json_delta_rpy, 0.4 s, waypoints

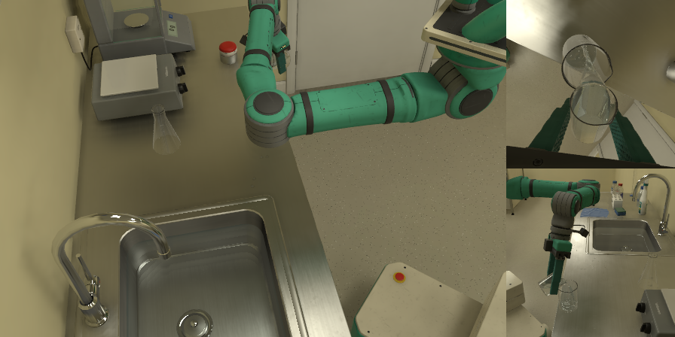R 618 -96 1023, 9 -33 -94, 91 -36 22, 55. Camera -90 969 1966, 41 -53 -75, -82 -57 -4

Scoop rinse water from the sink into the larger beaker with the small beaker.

{"arm": {"position": {"x": 1.2, "y": 0.7, "z": 6.0}, "rotation": {"roll": -12.1, "pitch": 2.0, "yaw": 0.7}, "grip": 0.35}}
